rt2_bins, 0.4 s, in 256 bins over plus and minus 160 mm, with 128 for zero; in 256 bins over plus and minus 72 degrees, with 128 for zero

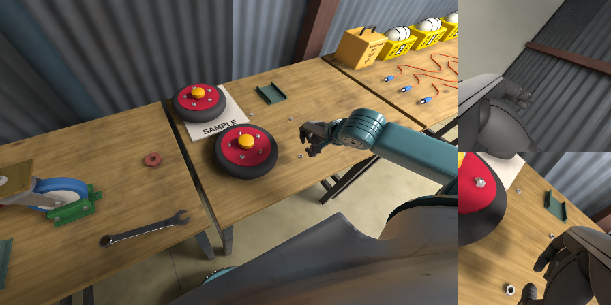R 371 -418 43, 0 0 -100, 96 -27 0, 11, tips 17 29 107, 18 65 108, 6 44 74. L 434 438 631, 100 -9 2, -8 -96 -26, 96, tips 15 12 123, 21 -106 124, 4 -106 125. Base. Head -25 54. Camera 134 -31 535, 53 -25 -81, -42 -91 0

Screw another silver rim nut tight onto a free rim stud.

0 125 126 122 128 128 128 226 128 128 128 128 128 128 128 128 128 128 128 128 128 128 128 0 128 128 128 128 128 128 128 128 128 128 128 128 128 128
